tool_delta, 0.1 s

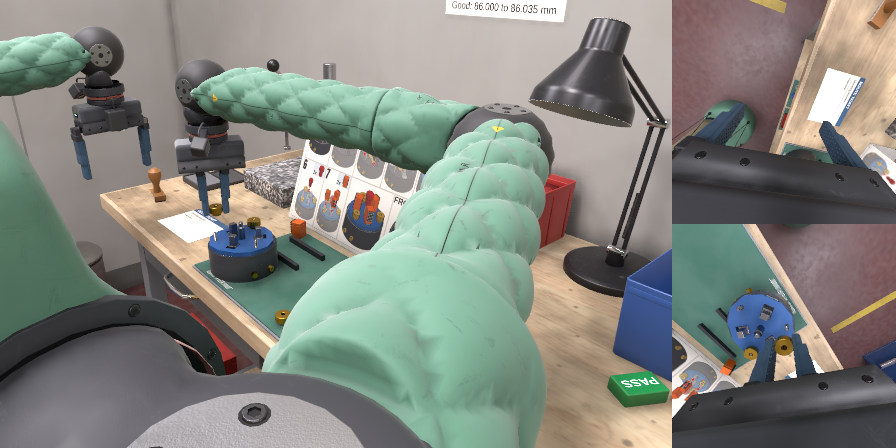R -213 380 907, 0 100 -1, -96 0 -29, 23. L -418 339 1015, 0 100 1, 74 -1 67, 105. Camera 508, 0 41 91, 100 0 0

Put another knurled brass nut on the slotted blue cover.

R503506511500500475477 L500500500
